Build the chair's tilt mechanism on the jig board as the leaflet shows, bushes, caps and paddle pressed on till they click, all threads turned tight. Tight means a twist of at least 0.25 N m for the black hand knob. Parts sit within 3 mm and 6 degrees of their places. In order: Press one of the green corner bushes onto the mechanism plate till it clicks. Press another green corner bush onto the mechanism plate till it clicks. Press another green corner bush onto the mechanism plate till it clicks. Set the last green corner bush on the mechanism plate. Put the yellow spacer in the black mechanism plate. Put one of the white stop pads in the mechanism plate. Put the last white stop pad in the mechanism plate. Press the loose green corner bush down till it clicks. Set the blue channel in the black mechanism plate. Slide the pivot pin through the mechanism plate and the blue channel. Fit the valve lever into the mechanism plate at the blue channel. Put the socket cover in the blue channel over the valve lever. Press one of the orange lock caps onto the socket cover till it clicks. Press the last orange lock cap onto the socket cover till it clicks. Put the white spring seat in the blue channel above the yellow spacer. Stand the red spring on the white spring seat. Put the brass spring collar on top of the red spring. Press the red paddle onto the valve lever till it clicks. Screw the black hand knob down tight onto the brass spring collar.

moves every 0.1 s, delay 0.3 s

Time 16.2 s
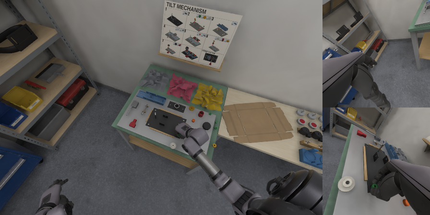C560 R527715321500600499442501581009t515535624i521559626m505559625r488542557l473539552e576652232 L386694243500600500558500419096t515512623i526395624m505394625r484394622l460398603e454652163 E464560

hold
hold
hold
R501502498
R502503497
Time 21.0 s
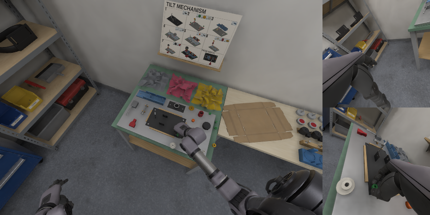C560 R525717322501600499442501581009t514534624i521558625m505558624r488543556l472540550e574653233 L386694242500600500558500419096t515512623i526395624m505394625r484394622l460398603e453652163 E464560

R500499500
R501499500
R502499499
R502500499
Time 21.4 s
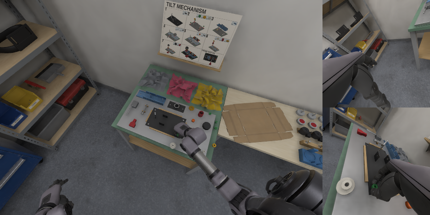C560 R525717322501600499442501581009t514534624i521558625m505558624r488543556l472540550e574653233 L386694242500600500558500419096t515512623i526395624m505394625r484394622l460398603e453652163 E464560

R501501500
R499501502
R498501503
hold
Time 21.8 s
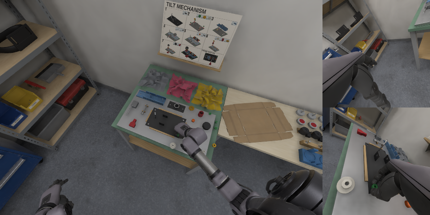C560 R526717322501600499442501581009t514534624i521558625m505558624r488543556l472540550e575652232 L386694242500600500558500419096t515512623i526395624m505394625r484394622l460398603e453652163 E464560

R500501501
Rt502514496m500497499
R501501500
hold
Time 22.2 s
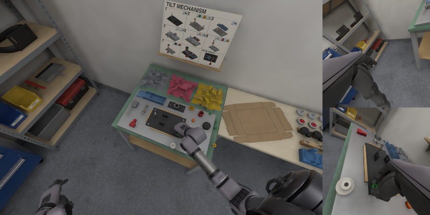C560 R525717323501600499442501581009t515534624i521558625m505558624r488543556l472540550e575653233 L386694242500600500558500419096t515512623i526395624m505394625r484394622l460398603e453652163 E464560

hold
R500500500
R500499500
R500499499
R500499498t501509497i500495498m500499499
R500500498m500498499
R500501499
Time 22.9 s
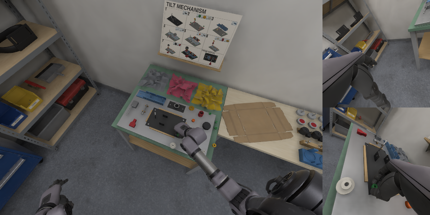C560 R525717322501600499442501581009t515534624i521558625m505558625r488543556l472540550e575653233 L386694242500600500558500419096t515512623i526395624m505394625r484394622l460398603e453652163 E464560

R499502502i500493498
R498501503
R498501502
R499501500t502511497m500497499
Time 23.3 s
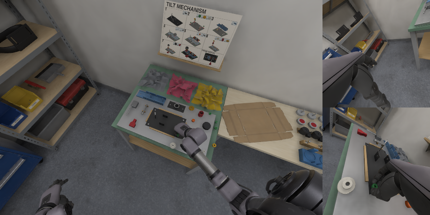C560 R525717322501600499442501581009t515534624i521559625m505559625r488543556l472540550e575653232 L386694242500600500558500419096t515512623i526395624m505394625r484394622l460398603e453652163 E464560

Rt502513496
R500501499t503515496i500493498m500496499
hold
hold
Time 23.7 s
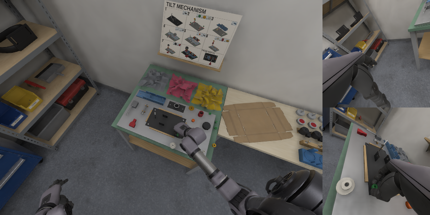C560 R525717322501600499442501581009t514533624i521558625m505558625r488543556l472540550e574653233 L386694242500600500558500419096t515512623i526395624m505394625r484394622l460398603e453652163 E464560

Rt502514496i499492497m500496498
hold
hold
R500501500
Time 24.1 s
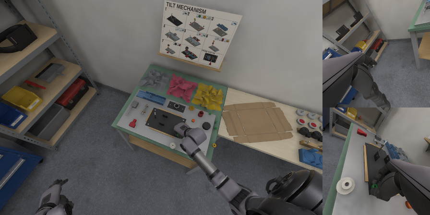C560 R525717322501600499442501581009t515534624i521558625m505558625r488543556l472540550e574653232 L386694242500600500558500419096t515512623i526395624m505394625r484394622l460398603e453652163 E464560

R500501501
R499501501
R498501500
hold
R499501499
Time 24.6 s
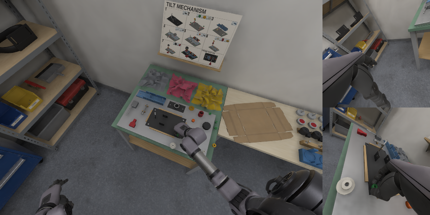C560 R525717322500600499442501581009t515534624i521558625m505558625r488543556l472540550e575653233 L386694242500600500558500419096t515512623i526395624m505394625r484394622l460398603e453652163 E464560

hold
R500501500
hold
hold
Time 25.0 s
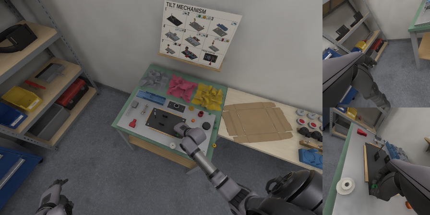C560 R525717322501600499442501581009t514534624i521558625m505558625r488543556l472540550e574653233 L386694242500600500558500419096t515512623i526395624m505394625r484394622l460398603e453652163 E464560

Rt502510497i500495498m500497499
R500500500t501504499i500498499m500499499
Rt500499500i500501500m500501500
hold
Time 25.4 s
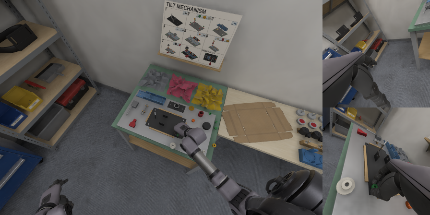C560 R525717322501600499442501581009t515534624i521558625m505558625r488543556l472540550e574653233 L386694242500600500558500419096t515512623i526395624m505394625r484394622l460398603e453652163 E464560

Rt500499500m500501500
Rt500499500i500501500m500501500
Rt500497500i500503500m500503500
Rt500493500i501508500m500508500r500499503l500499502
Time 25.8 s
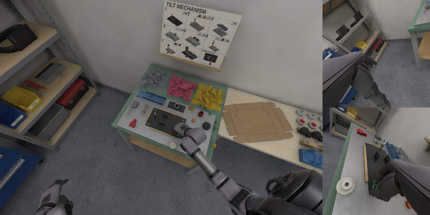C560 R525717322501600499442501581012t514532625i522559625m505559625r488543556l472540550e575653233 L386694242500600500558500419096t515512623i526395624m505394625r484394622l460398603e453652163 E464560

Rt501492499m500508500r500499505l501498505
Rt501495499m500505500r500499505l501498506
Rt500499500r500499505l500498506
Rt500501500i500502500r500499504l500499504
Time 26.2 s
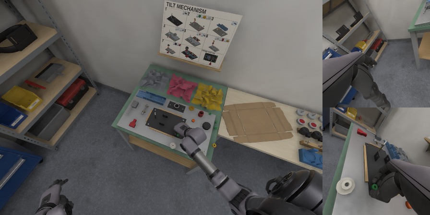C560 R525717322501600499442501581021t514528625i522564625m505565625r488543558l472540551e575653233 L386694242500600500558500419096t515512623i526395624m505394625r484394622l460398603e453652163 E464560

R500499500501500501500r500498504l500500503
R501493500504500503500t500501500
R501487499506500504500i500499500
R501490499504500503500i500499500r500500501
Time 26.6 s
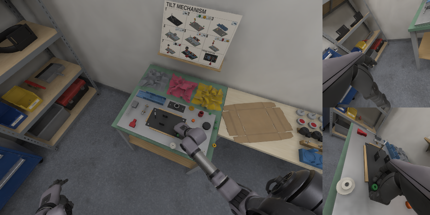C560 R525717322500600499442501581027t515525624i522568625m505568625r489541564l473537558e575653233 L386694242500600500558500419096t515512623i526395624m505394625r484394622l460398603e453652163 E464560

hold
hold
hold
Rt500501500i500499500m500499500
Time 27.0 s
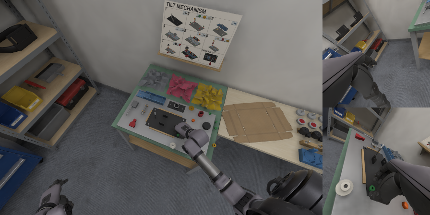C560 R525714322496600505442494581027t515526624i522567625m505568625r489540566l473538559e577652230 L386694242500600500558500419096t515512623i526395624m505394625r484394622l460398603e453652163 E464560

Rt500504500i500496500m500496500
Ri500496500
Rt500504500i500495500m500496500
Rt500504500i500495500m500496500
Ri500495500m500496500
Rt500503500i500495500m500496500
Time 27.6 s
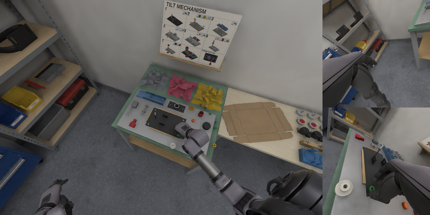C560 R525714322496600505442493581021t515529624i522564625m505565625r489540566l473538559e577652230 L386694242500600500558500419096t515512623i526395624m505394625r484394622l460398603e453652163 E464560

Rt500504500i500495500m500496500
Rt500504500i500495500m500496500
Rt500504500i500495500m500496500
Rt500504500i500495500m500496500
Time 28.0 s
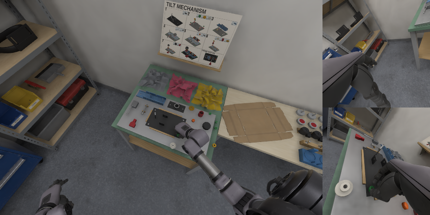C560 R525714322496600505442493581012t515533624i521559625m505560625r489540566l473538559e577652230 L386694242500600500558500419096t515512623i526395624m505394625r484394622l460398603e453652163 E464560

Rt500504500m500496500
Rt500504500m500496500
R500502500t500504500m500496500
R501505500t500505498i500496498m500498499
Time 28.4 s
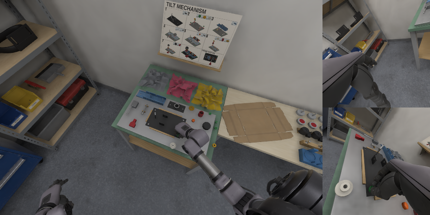C560 R525714322496600505442493581003t515537624i521554626m505556625r489540566l473538559e577652230 L386694242500600500558500419096t515512623i526395624m505394625r484394622l460398603e453652163 E464560

R501508500t503524489i499486494m500489494r500500498l500500498
R501509500t504533483i499482491m500485491r500500497
R500512500t504525489i499485494m500490495l500500497
R499515500t504521491i499488495m500495497r500500497
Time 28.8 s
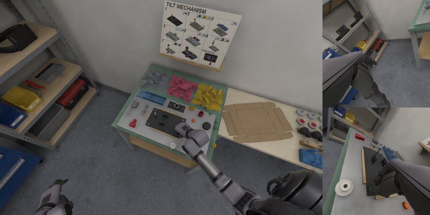C560 R525715322496600505442493581000t515541624i521552626m505551625r489540566l473538559e577652230 L386694242500600500558500419096t515512623i526395624m505394625r484394622l460398603e453652163 E464560

R500515499t504523490i499489496m500495497r500500497l500500498
Rt504526489i499490496l500501498
R501515498t505527488i499489495m500494496r500501498
hold
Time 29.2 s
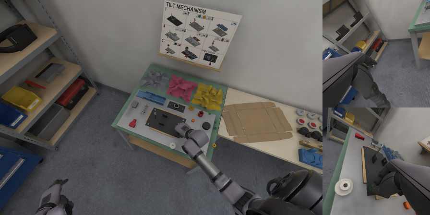C560 R525716323495600506442493581000t514540624i520546624m505546623r489540563l473538557e577652230 L386694242500600500558500419096t515512623i526395624m505394625r484394622l460398603e453652163 E464560

R501514499r500501500
R500507499t504518492i500497498m500501499r500500502l500500501
R502498500500501499500t502499498i501514502m500513502r500499504l500499503
R511489502500506500500t502486500i502521501m500522502r500499505l500499504
R524483506501512500500t501483501i502519501m500520502r500499504l500499504
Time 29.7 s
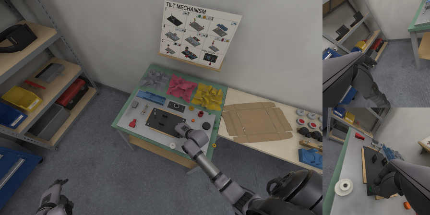C560 R525716323495600506442493581000t513540624i520546624m505546622r488541560l473539555e577652230 L386694242500600500558500419096t515512623i526395624m505394625r484394622l460398603e453652163 E464560

R540487508501518500500i501512500
R550493509500524500500m500504501
R554496509500527500500
R553497510500526500500i500501500
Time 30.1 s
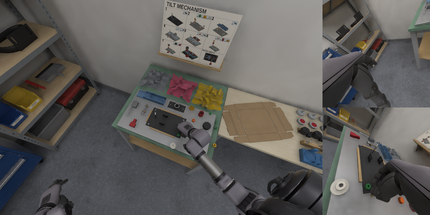C560 R530711324496600506450493586019t515531624i522564626m505565624r489540565l473538558e581651230 L386693242500600500558500419096t515512623i526395624m505394625r484394622l460398603e453652163 E464560

R554498510500526499500
R555498510500527499500
R554498510501527499500
R556498510501527499500
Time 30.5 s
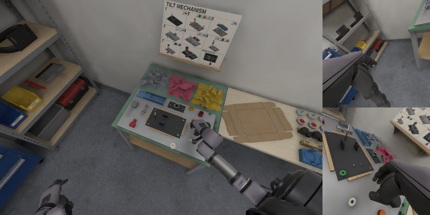C560 R553709328498600506485493599030t515524624i522569626m505569625r489540566l473538560e597646231 L386694242500600500558500419096t515512623i526395624m505394625r484394622l460398603e453652163 E464560

R554501510500526499500
R550506509500525499500
R534515507500518500500
R518520503500509500500
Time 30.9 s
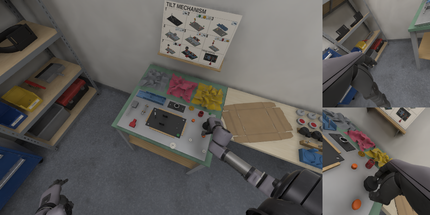C560 R576708332501600507524493597030t515524624i522569626m505569625r489540566l473538560e610639237 L386694242500600500558500419096t515512623i526395624m505394625r484394622l460398603e453652163 E464560

R506515500500504499500
hold
R500501501
hold
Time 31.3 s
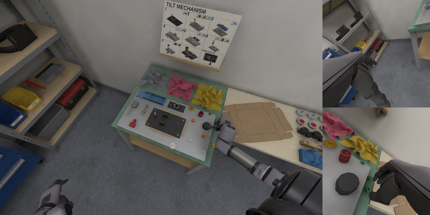C560 R591712335502600506548493588030t515524624i522569626m505569625r489540566l473538560e612637241 L386694242500600500558500419096t515512623i526395624m505394625r484394622l460398603e453652163 E464560

R500500500
hold
hold
hold
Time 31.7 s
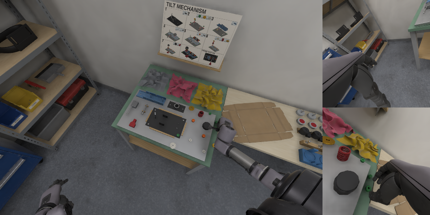C560 R592715335504600506549493587030t515524624i522569626m505569625r489540566l473538560e611638241 L386694242500600500558500419096t515512623i526395624m505394625r484394622l460398603e453652163 E464560

R498508502
R496516504
R496517504
R498513502
R500508500
R500503500
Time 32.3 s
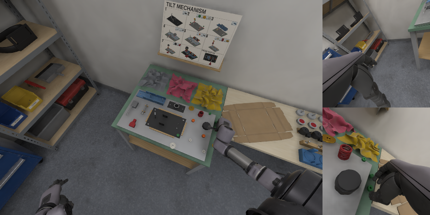C560 R591718336504600506549493587030t515524624i522569626m505569625r489540566l473538560e608640242 L386694242500600500558500419096t515512623i526395624m505394625r484394622l460398603e453652163 E464560

hold
hold
hold
hold
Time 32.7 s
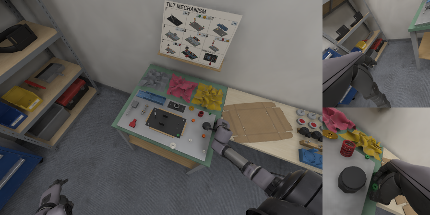C560 R591722336504600506549493587030t515524624i522569626m505569625r489540566l473538560e605642242 L386694242500600500558500419096t515512623i526395624m505394625r484394622l460398603e453652163 E464560

Rt500503500i500496500m500496500
Rt500507500i499492500m500493500
Rt500510500i499489500m500490500
Rt500509500i499494500m500495500
Rt500503500i500495500m500494500
Ri500497499m500498499
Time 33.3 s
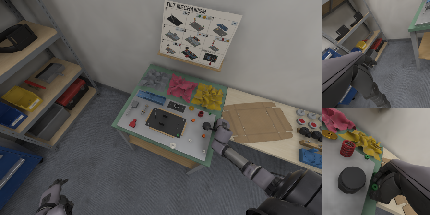C560 R591722336504600506549493587021t515528624i522564626m505565625r489540566l473538560e605642242 L386694242500600500558500419096t515512623i526395624m505394625r484394622l460398603e453652163 E464560

Rt501505498i500495498m500496498r500500499l500500499
Rt501512496i499494498m500495497r500500497l500500497
R500492500t502515495i500494498m500495498
R500477500i499493498m500494498r500500497
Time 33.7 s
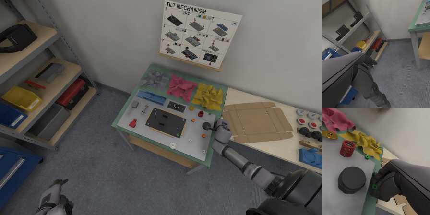C560 R591722336504600506549493587012t515532625i521559626m505559625r489540566l473538560e605642242 L386694242500600500558500419096t515512623i526395624m505394625r484394622l460398603e453652163 E464560

R494466502r500500497l500500498
R483462505499500501500t501512496m500493497l500500498
R468471509498500501500r500500497l500500498
R457490512498500501500r500501497l500500498
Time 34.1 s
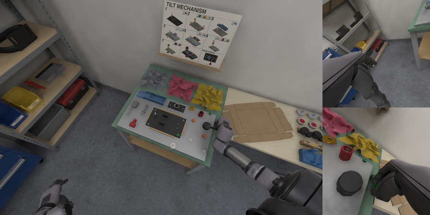C560 R591715336504600506549492587009t515534624i521558625m505559625r489540562l473538557e608640242 L386694242500600500558500419096t515512623i526395624m505394625r484394622l460398603e453652163 E464560

R450503513498500501500
R448509513498500501500r500501498l500501498
R450510514498500501500
R450510514r500501498l500501498
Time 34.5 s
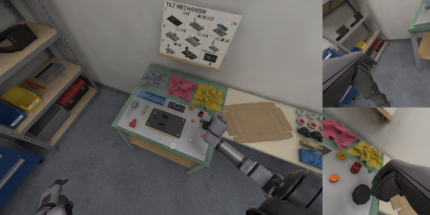C560 R576706340502600504550495587009t515534624i521557625m505559625r489540559l473538554e604642244 L386694242500600500558500419096t515512623i526395624m505394625r484394622l460398603e453652163 E464560

R451510513499500501500
R452510513498500501500
R458510512498500501500r500501499l500501499
R468510509
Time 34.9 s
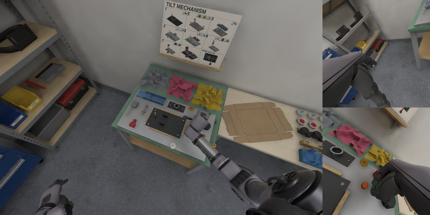C560 R554711346501600502550498587009t515534624i521557625m505559625r488541557l473539552e579652249 L386694242500600500558500419096t515512623i526395624m505394625r484394622l460398603e454652163 E464560

R480509505500500501500
hold
hold
hold
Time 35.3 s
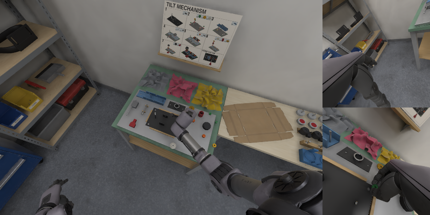C560 R538715351500600499550501587009t515534624i521557625m505559625r488543555l472540551e560653255 L386694242500600500558500419096t515512623i526395624m505394625r484394622l460398603e454652163 E464560

hold
hold
R500500500
hold
hold
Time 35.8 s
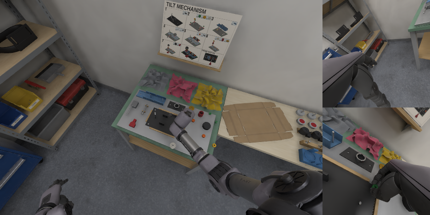C560 R537715351499600500550501587009t515534624i521557625m505559625r488543555l472540551e559652256 L386694242500600500558500419096t515512623i526395624m505394625r484394622l460398603e453652163 E464560

R498502498
R497504496
R498505497
R500504499
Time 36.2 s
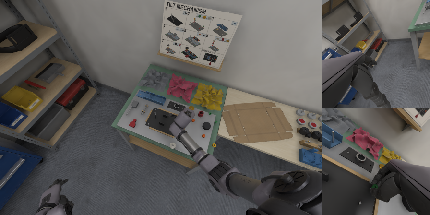C560 R537715351499600500550501587009t515534624i521557625m505559625r488543555l472540551e559652256 L386694242500600500558500419096t515512623i526395624m505394625r484394622l460398603e453652163 E464560

hold
hold
hold
R502501502
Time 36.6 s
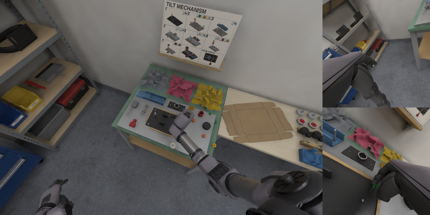C560 R536717350499600500550501587009t515534624i521557625m505559625r488543555l472540551e558652255 L386694242500600500558500419096t515512623i526395624m505394625r484394622l460398603e453652163 E464560

R503501503
R502501502
hold
R500501499
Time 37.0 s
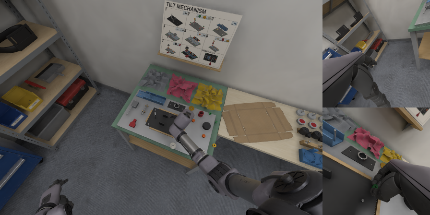C560 R536717350499600499550501587009t515534624i521557625m505559625r488543555l472540551e558652256 L386694242500600500558500419096t515512623i526395624m505394625r484394622l460398603e453652163 E464560

hold
R500501498
Rt499512497i500495499m500493497l500501500
hold
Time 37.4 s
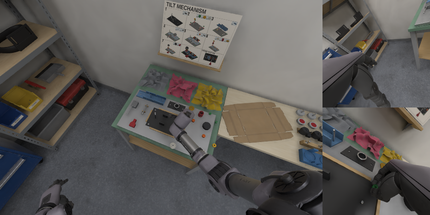C560 R536717351499600500550501587009t515534624i521557625m505559625r488543555l472540551e558652256 L386694242500600500558500419096t515512623i526395624m505394625r484394622l460398603e453652163 E464560

hold
R500500500
R500499500
R499499499
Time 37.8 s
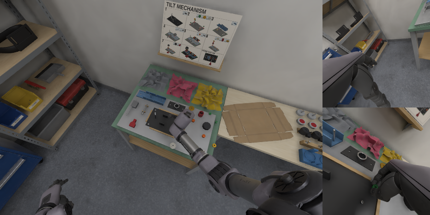C560 R536717350499600500550501587009t514534624i521557626m505559625r488543555l472540551e558652256 L386694242500600500558500419096t515512623i526395624m505394625r484394622l460398603e453652163 E464560

hold
R499500499t502513496i500496498
R499501500
R501502502
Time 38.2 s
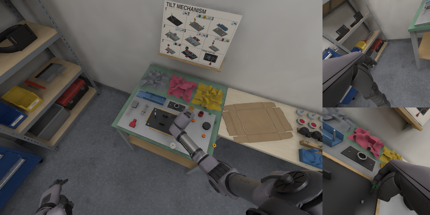C560 R536717350499600499550501587009t514534624i521556626m505560625r488543555l472541551e558652256 L386694242500600500558500419096t515512623i526395624m505394625r484394622l460398603e453652163 E464560

R502501504
R501501502
R500501500
hold
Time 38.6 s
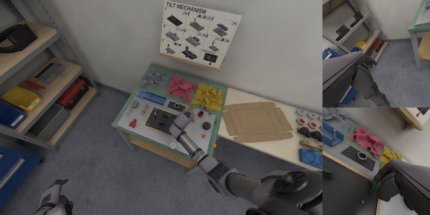C560 R536717350499600500550501587009t514534624i521556625m505560625r488543555l472541551e558652256 L386694242500600500558500419096t515512623i526395624m505394625r484394622l460398603e453652163 E464560

R499501499
hold
hold
hold
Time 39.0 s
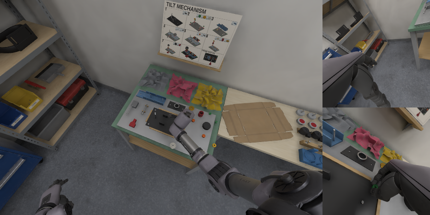C560 R536717351499600500550501587009t514534624i521557625m505560625r488543555l472541551e558652256 L386694242500600500558500419096t515512623i526395624m505394625r484394622l460398603e453652163 E464560

Rt501506498i500498499m500496498
R500500500t499500500i500500501m500499500
Rt500499500i500501500m500501500
hold
Rt500499500i500502500m500501500
Ri500502500m500501500
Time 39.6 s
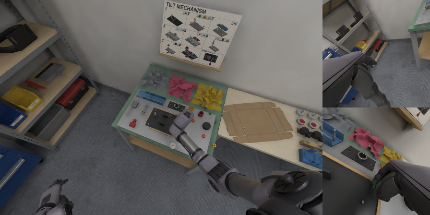C560 R536717350499600500550501587010t515533624i521557625m505560625r488543555l472541551e558652256 L386694242500600500558500419096t515512623i526395624m505394625r484394622l460398603e453652163 E464560

Rt500495500i501506500m500505500r500500501
Rt501492500i501511500m500508500r500498505l500498504
Rt501492500i501508500r500497506l500499504
Rt501494500m500503500r500498507l500499504
